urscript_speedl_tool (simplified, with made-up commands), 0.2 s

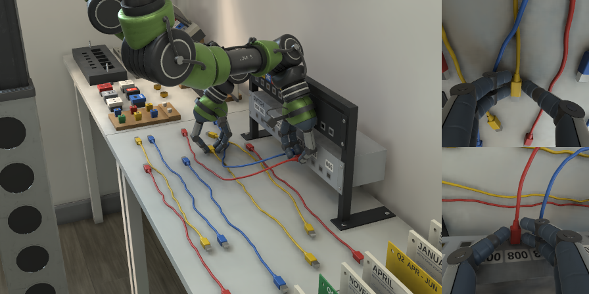R 159 625 1246, 2 99 17, -50 -13 85, 13, tips 0 -16 145, 12 15 146, -12 15 147. L -44 710 1474, 0 99 10, -95 3 -32, 13, tips 0 17 145, 12 -13 146, -12 -13 147. Base. Camera 1527, -1 43 90, 100 3 0

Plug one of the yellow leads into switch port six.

right: speedl(in_tool([0.084, -0.001, -0.091, -0.05, -0.02, 0.14]), a=5)
right: rq_move(215)
right: set_thumb([0.000, -0.005, 0.002])
right: set_index([0.000, 0.000, 0.000])
right: set_middle([0.000, 0.000, 0.000])
left: speedl(in_tool([0.000, 0.000, 0.000, 0.00, 0.00, 0.00]), a=5)
left: rq_move(241)
left: set_thumb([0.000, 0.004, 0.000])
left: set_index([0.000, 0.007, 0.000])
left: set_middle([0.000, -0.002, -0.002])
set_base([0.000, 0.000, 0.00])
